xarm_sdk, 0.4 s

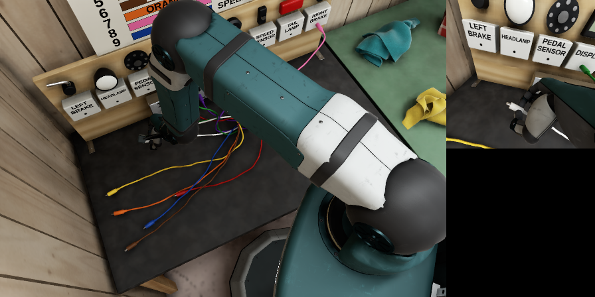R 599 -149 108, 32 36 -88, 57 -82 -12, 1, tips 19 35 106, 20 56 107, 6 45 62. Base. Camera 188 181 990, 21 -39 -90, -92 -39 -4
arm.set_servo_cartesian([598.9, -148.7, 107.5, -172.1, -27.7, 31.1])
arm.set_gripper_position(6)
arm.move_thumb(18.8, 34.8, 106.1)
arm.move_index(19.7, 55.8, 107.4)
arm.move_middle(6.2, 45.3, 62.3)
base.move(0.0, 0.0, 0.0)

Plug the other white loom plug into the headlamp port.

arm.set_servo_cartesian([610.1, -144.4, 153.5, -159.0, -29.8, 11.2])
arm.set_gripper_position(0)
arm.move_thumb(20.0, 49.1, 97.9)
arm.move_index(21.4, 43.6, 100.3)
arm.move_middle(6.3, 45.3, 62.2)
base.move(0.2, -0.1, 0.0)
